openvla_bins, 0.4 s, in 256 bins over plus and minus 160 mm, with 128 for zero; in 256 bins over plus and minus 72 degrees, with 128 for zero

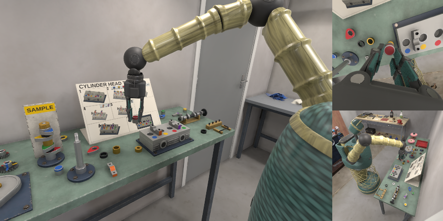R -130 22 743, -6 94 34, 100 4 9, 26. Base. Camera 456, 5 -94 -35

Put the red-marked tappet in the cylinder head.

188 126 173 125 182 148 1 128 128 128
